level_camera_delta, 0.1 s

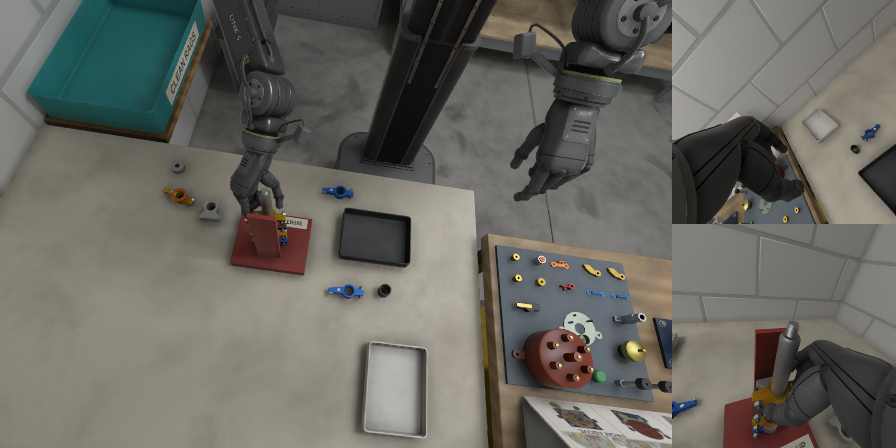R -64 587 270, 34 87 -36, -73 0 -69, 25, tips 13 13 104, 13 65 105, 5 36 62, -8 34 55, -17 33 50. L 297 388 247, 0 100 0, 11 0 99, 26, tips 12 -13 105, 13 -65 105, 5 -37 62, -9 -34 56, -18 -33 50. Base. Camera 748, 10 91 39, 99 -11 0

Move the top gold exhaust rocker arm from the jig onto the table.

R501508498500500500500t500501500i500500500m500500500r500500500l500500500 L500500500t500500500i500500500m500500499r500500499l500500500 B500500500
